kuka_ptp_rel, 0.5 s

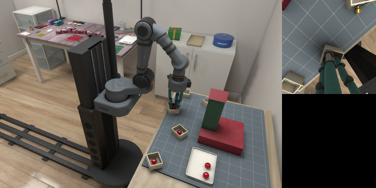R joints -29 25 -6 142 -13 50 -8, 392 87 42, 1 0 -100, -3 -100 0, 33. Torso joints 665. Base. Camera 561 -795 804, -32 73 -61, 92 40 0

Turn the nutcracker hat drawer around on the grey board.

PTP_REL {A1 7.98, A2 -14.87, A3 -1.46, A4 1.49, A5 0.27, A6 0.12, A7 -41.72}
GRIP(33.1)
